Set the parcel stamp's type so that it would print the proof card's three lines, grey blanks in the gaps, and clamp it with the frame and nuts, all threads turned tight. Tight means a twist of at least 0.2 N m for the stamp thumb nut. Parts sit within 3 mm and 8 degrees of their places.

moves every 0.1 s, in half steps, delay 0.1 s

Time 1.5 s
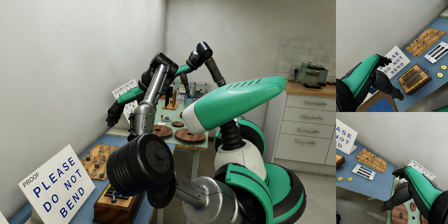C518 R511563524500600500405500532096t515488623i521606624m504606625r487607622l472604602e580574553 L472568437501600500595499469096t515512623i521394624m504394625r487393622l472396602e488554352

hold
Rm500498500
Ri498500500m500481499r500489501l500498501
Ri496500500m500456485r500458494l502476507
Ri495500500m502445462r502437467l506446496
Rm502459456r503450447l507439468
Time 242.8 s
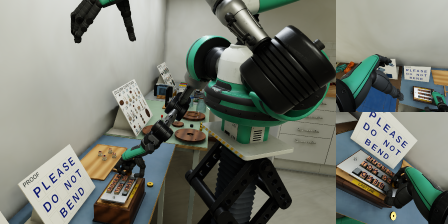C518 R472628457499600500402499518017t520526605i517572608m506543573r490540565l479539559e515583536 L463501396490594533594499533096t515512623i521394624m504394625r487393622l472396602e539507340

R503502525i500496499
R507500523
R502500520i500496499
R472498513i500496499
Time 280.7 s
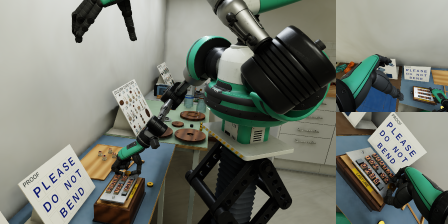C518 R468629459499600501402499482016t521526606i517569608m506544574r490540566l479539559e509573547 L463501396489594533594499534096t515512623i521394624m504394625r487393622l472396602e539507340

hold
hold
Rt500503500i500497500
Rt500505500i500495500
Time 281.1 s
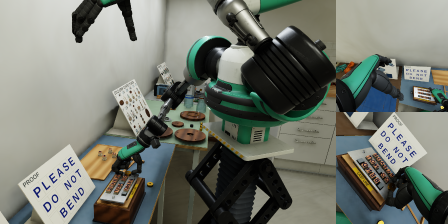C518 R468629459499600501402500482017t517525607i517569608m506544574r490540566l479539559e509572548 L463501396489594533594499533096t515512623i521394624m504394625r487393622l472396602e539507340

R500500500
R500500500500498500500t500499500i501495500
Ri500499500
Rt501507496i502492496m500500499r500500499l500500499
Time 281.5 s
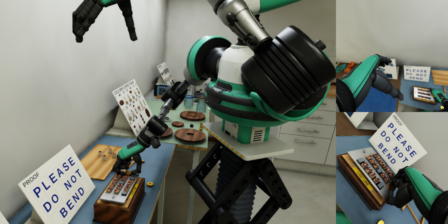C518 R469629459499600501402500481012t517527607i517565608m506544574r490540566l479539559e509572548 L463501396489594533594499533096t515512623i521394624m504394625r487393622l472396602e539507340

Rt502518492i503485491m500500497r500500497l500500498
Rt502523488i504480487l501500497
Rt502522489m500500497r500500497
Rt502524488i504479487m500500497r500500497l501501497
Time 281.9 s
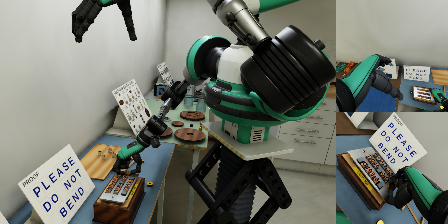C518 R469629459500600501402500481011t518528606i518563607m506544571r490540563l479539557e509572548 L463501396489594533594499533096t515512623i521394624m504394625r487393622l472396602e539507340

R498500499500502500500i504478487m500500497
R498500499500516500500m500500497r500500497l500500498
R500500500500528500500t503523487m500500497l500500498
R499502502500534500500m500500497r500501497l500500498
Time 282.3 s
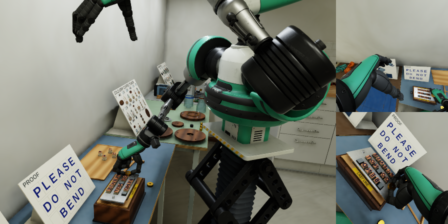C518 R469629459500600500401500488010t516529607i518563608m506544567r490540560l479539554e510575545 L463501396489594533594499533096t515512623i521394624m504394625r487393622l472396602e539507340

R499502502500536500500
R499502502500536500500m500500497r500501498l500501499
R499502502500536500500
R499502502500536500500
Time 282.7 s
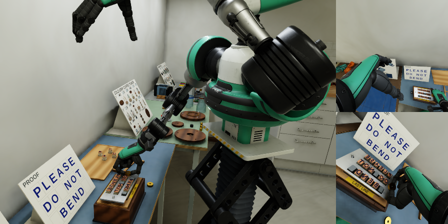C518 R469629459500600500401500511009t513529607i519563608m506544565r490541558l479540552e512579540 L463501396489594533594499533096t515512623i521394624m504394625r487393622l472396602e539507340

R500502500500534500500t508523487m500501499r499501499l500501499
R500502500500526500500
R499502502500518500500
R500502503501514498500e497504488
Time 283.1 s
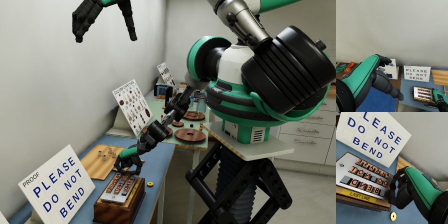C518 R469628459499600500406499533009t511530607i519563608m506545563r490542557l478541551e514584534 L463501396489594533594499533096t515512623i521394624m504394625r487393622l472396602e539507340

R499502502501514498500
R500502500500514500500t511523486r500501499
R500502500500512500500
R500502500500508500500
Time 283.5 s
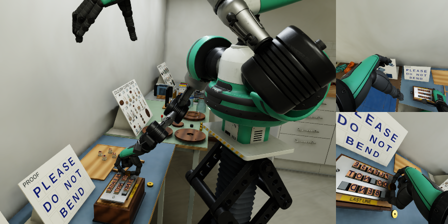C518 R469628459499600501409499542009t511530607i519563608m506545562r490542556l478541551e514585531 L463501396489594533594499533096t515512623i521394624m504394625r487393622l472396602e539507340

hold
hold
Rt506512494i501488494
R499502502498500499500t500499500i500499500
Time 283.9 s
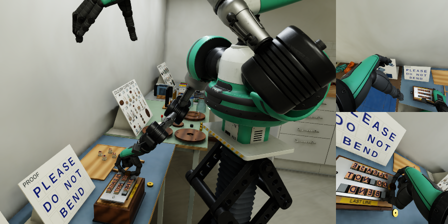C518 R469628459499600501411499545009t512530607i519563608m506545562r490543556l478541551e514585530 L463501396489594533594499533096t515512623i521394624m504394625r487393622l472396602e539507340

R499502502498494499500i500501500
R499502502500486500500t500498500i500502500
R500500500500478500500t500498500i500503500
R500496500500474500500t500497500i500503500
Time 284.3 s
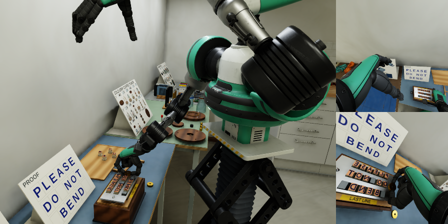C518 R469629459500600500408499539012t512528607i519565608m506545562r490543556l478541551e514585532 L463501396489594533594499533096t515512623i521394624m504394625r487393622l472396602e539507340

R500486500500482500500t501491500i499508500m500499504r500499504l500500502
R502476501t503492500m500498507l500499503
R509466507500494500500t504496499m500499508r500498507l501498506
R525464520500490500500t503501499i499501499m500500506
